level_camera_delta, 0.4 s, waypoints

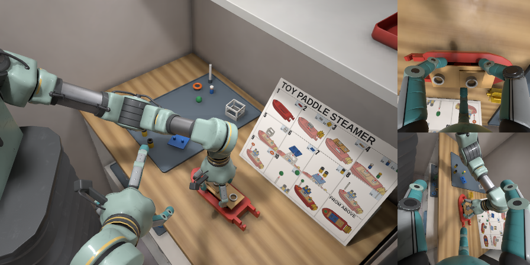R -129 554 355, -2 53 85, 95 -26 18, 142, tips 0 -82 147, 71 41 147, -71 41 147. L 46 817 516, 1 100 -1, -96 1 27, 74, tips 0 41 147, 38 -22 146, -43 -25 147. Base. Camera 881, -1 74 67, 100 1 0

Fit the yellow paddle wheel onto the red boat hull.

R499500501500500500500 L464486652500471500485t500499500i499499500m504503500 B500500500
